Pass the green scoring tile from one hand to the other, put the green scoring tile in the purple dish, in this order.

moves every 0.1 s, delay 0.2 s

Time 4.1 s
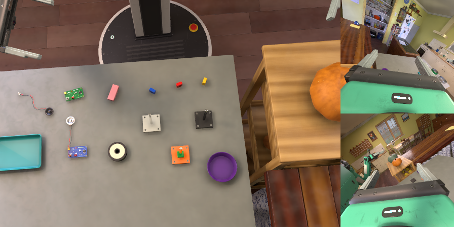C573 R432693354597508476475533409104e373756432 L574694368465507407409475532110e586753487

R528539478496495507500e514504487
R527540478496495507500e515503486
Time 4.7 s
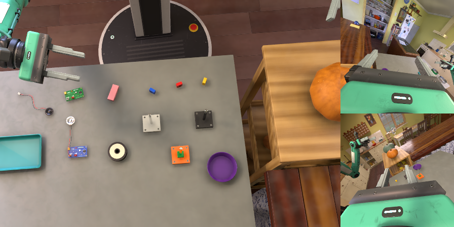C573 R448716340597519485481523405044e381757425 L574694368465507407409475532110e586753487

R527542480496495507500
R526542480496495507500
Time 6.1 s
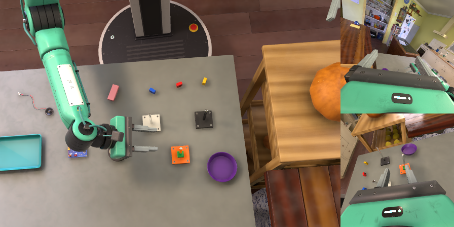C573 R489781311586551505505502400044e409753396 L574694368465507407409475532110e586753487

R517528497e521493491
R511518500e515495494
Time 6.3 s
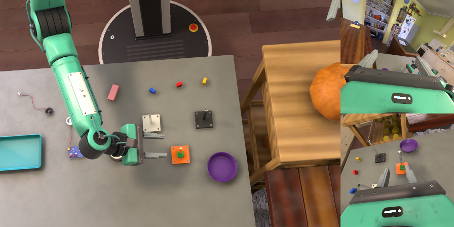C573 R495790308584555507508500400044e415750391 L574694368465507407409475532110e586753487

R504509501
R501503501
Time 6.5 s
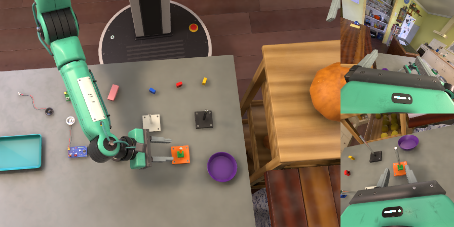C573 R499797308583555507508500400044e420749389 L574694368465507407409475532110e586753487

hold
hold
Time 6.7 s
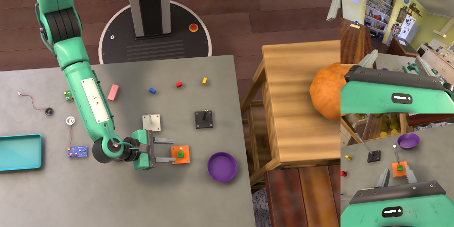C573 R501799308583555507508500400044e422748389 L574694368465507407409475532110e586753487

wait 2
R498498502
R497498502
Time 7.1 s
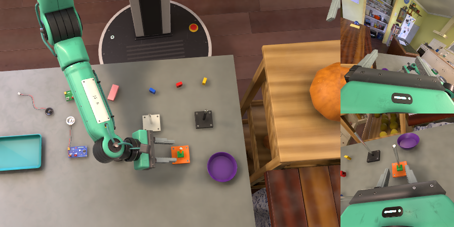C573 R501799307583556507508500400044e422748389 L574694368465507407409475532110e586753487

hold
hold
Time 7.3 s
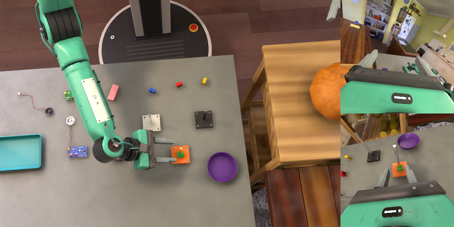C573 R500799308583556507508500400044e421748389 L574694368465507407409475532110e586753487

hold
R505502499
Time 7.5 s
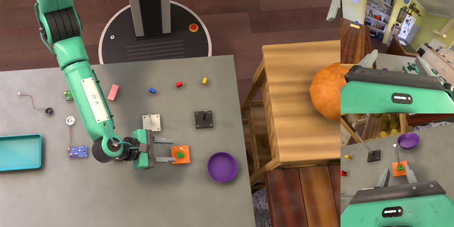C573 R500799308583556507508500400044e421749389 L574694368465507407409475532110e586753487

R510506498
R513509498500501500500
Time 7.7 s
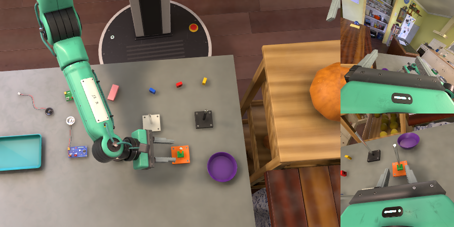C573 R500799308583556507508500400044e421749389 L574694368465507407409475532110e586753487

R513510499
R511509500
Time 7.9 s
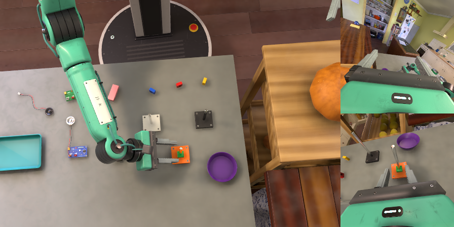C573 R503801307583555507508500400044e423748388 L574694368465507407409475532110e586753487

R507507501
R503503501
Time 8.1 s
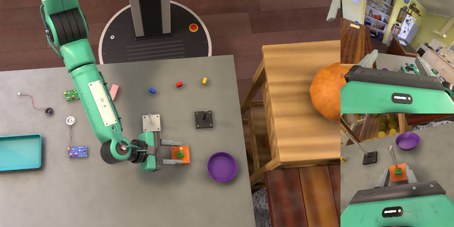C573 R506804307583555506507501400044e426746387 L574694368465507407409475532110e586753487

hold
hold
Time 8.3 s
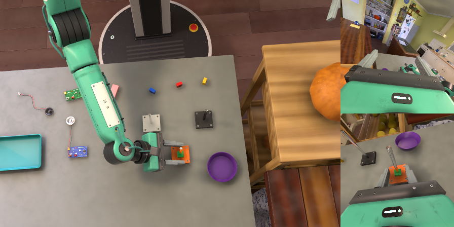C573 R508805307583555506507500400044e428745386 L574694368465507407409475532110e586753487

R499499501499500500460 L498499501500500500460
R499499501499500500460 L499499501500500500460
R499499501500500500466 L499498501500500500460
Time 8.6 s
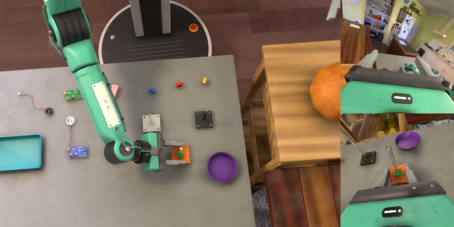C573 R508805306583555506507500400044e428745386 L574694368465507407409475532110e586753487

L499498501500500500462
hold
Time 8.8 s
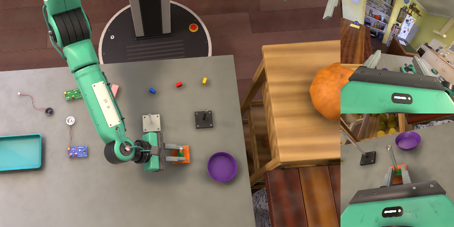C573 R508805307583556506507500400019e428745386 L574694368465507407409474532082e586753487

hold
R499497501 L498500501
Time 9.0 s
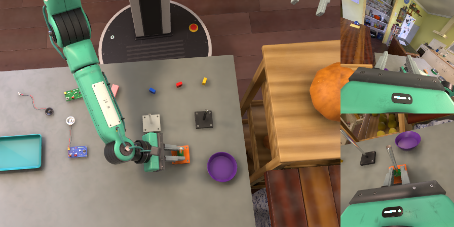C573 R508805306583556506507500400019e428745386 L574694368465507407409474532044e586753487

R499489501 L495505497501501500500
R498479501 L492511491503503500500
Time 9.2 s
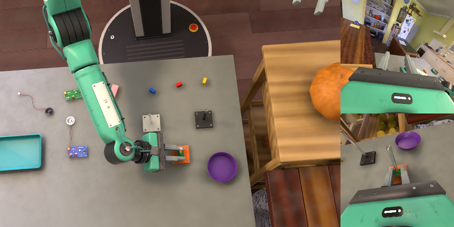C573 R508805306583556506507500400019e428745386 L574694368465507407409474532044e586753487

R498466501 L488518485505504500500
R499456501 L485525481507505500500
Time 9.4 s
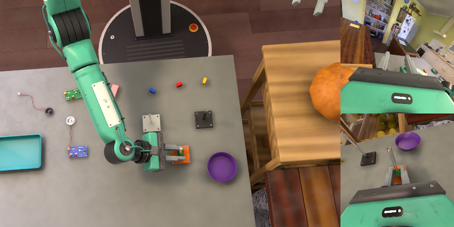C573 R508804306583556506507500400019e428746386 L574695367464508407409474533044e586753487

R499449501e490502502 L483529479507505501500
R499448501502501499500e494500499 L483530478507505501500
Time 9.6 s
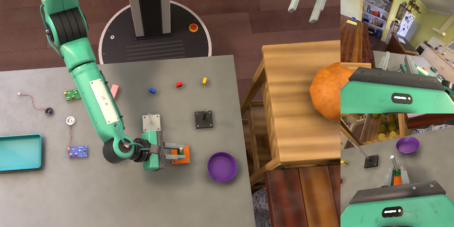C573 R508797306583556506507500400019e425747387 L572699364462511408410473534044e587753485

R500460501509505500500e498498497 L484530478506505500500
R501476500516509501500 L485531478506505500500
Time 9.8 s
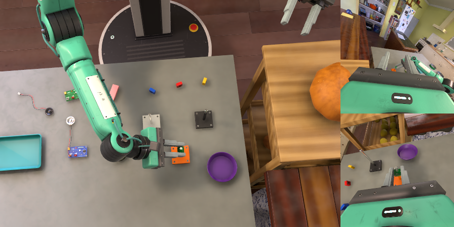C573 R508787307583556505507500400019e422748388 L568705359458516411412470536044e588753482

R503488501521512501500 L485531479506505500500
R504491501523514501500 L484531479506505500500
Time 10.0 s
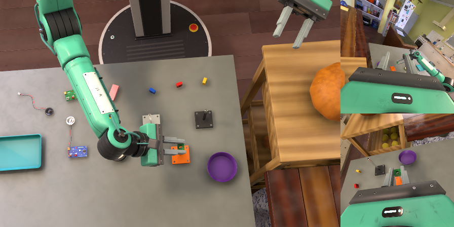C573 R508778307583556506504505400019e421748388 L565712354455519413413468538044e588754478

R505494501524514501500 L484531479506505500500
R505494501524514501500 L485531479506504501500
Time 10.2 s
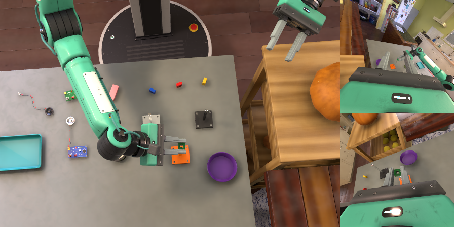C573 R508775306583555507495520402019e422747387 L562719349451523416415466540044e588755475

R507495501523514501500e513499500 L485531479506504501500
R508496501523514501500 L485531480506504500500
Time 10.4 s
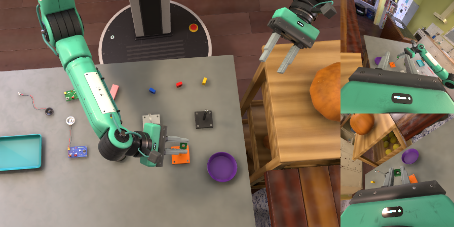C573 R510774306583555508485537408019e423747387 L559726345448526419416464542044e588755471

R509498502524514502500 L485531480506505500500
R510498501524514502500 L485531479506505500500
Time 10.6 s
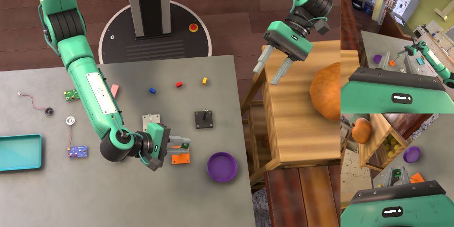C573 R512773306584553509473555421019e427747387 L555734339445530422418461543044e587756465

R511499501523514501500 L484531479507505500500
R512499501523514501500 L484531480507505500500
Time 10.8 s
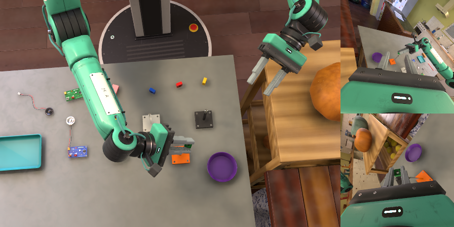C573 R513773306584553510467565431019e428746387 L553739335443533425419460544044e587756463

R513500501523515502500 L484531480507505501500e490502473
R514501501523515502500 L484530480507505501500
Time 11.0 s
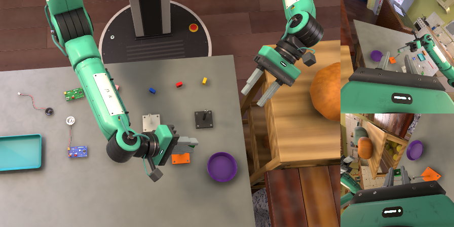C573 R516773306585552510460575447019e431746387 L550746331440536428421458545044e586757457

R515502502524514501500e519495500 L483529480507505500500
R516503501523514501500 L483528481508506500500
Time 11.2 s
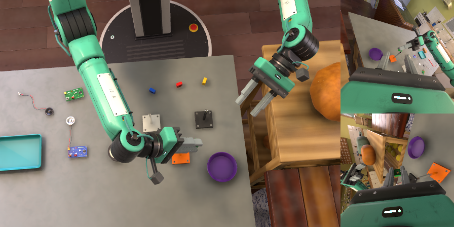C573 R519773306585551510455582465019e433745387 L547753326437539433423455545044e584757452

R516503501521513501500 L484525483508506501500
R515503501519512501500 L487520486508506500500
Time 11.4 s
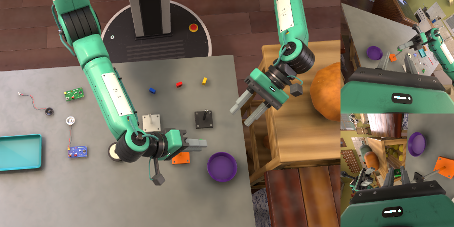C573 R522774306586550510452586485019e437745387 L543760322435542437425452546044e582757446

R511502501515509501500 L488513490505504500500
R507502502510506501500 L491507494503502500500
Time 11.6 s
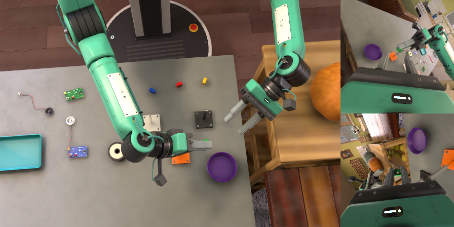C573 R526775306587549509450587504019e440744387 L540766318431545443428449546044e581756440

R503500502505503500500 L494503498
R501499502502501500500
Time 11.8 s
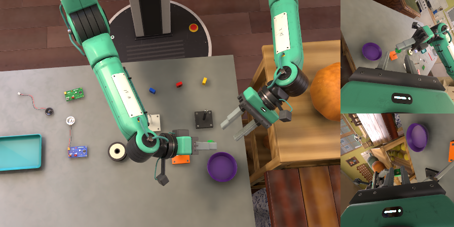C573 R529776306587549509451585520019e443743387 L537770315429548448430446546044e580755435

R499499501
hold
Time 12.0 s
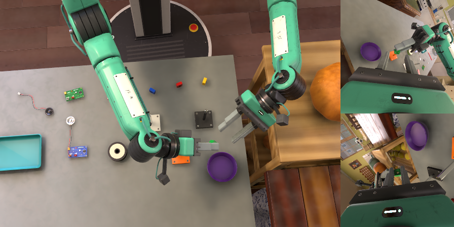C573 R530776306587548509451584523019e443743387 L537770314429548449430446546044e580755434

hold
hold
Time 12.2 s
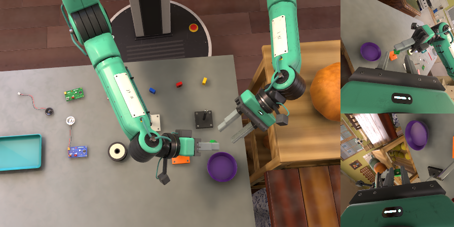C573 R530776306587548509451584524019e443743387 L537770314429548449430446546044e580755434

hold
L498498502
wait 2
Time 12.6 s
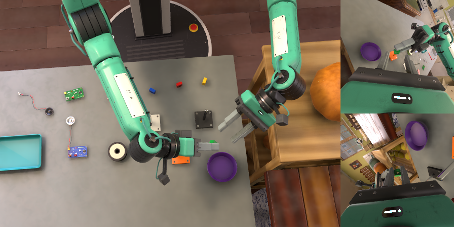C573 R530776306587548509451584524019e443743387 L537770314429548448430446546044e580755434

hold
L494504499
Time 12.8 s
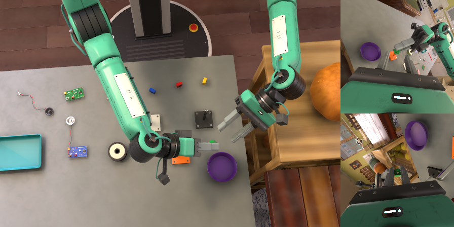C573 R530776306587548509451584523019e443743387 L537770314429548448430446546044e580755435

L489509497
L485512495
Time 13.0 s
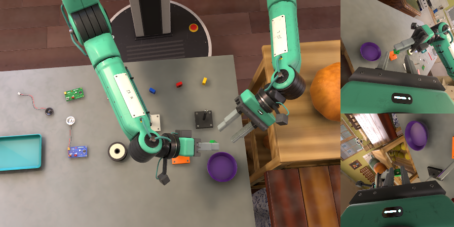C573 R530776306587548509451584523019e443743387 L536770314429548448430446546044e580755435

L484512494
L486509494
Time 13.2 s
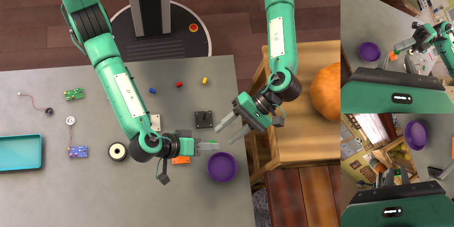C573 R530776306587548509451584523019e443743387 L534773313429548448430446546044e578756434

L489506495
L493502498
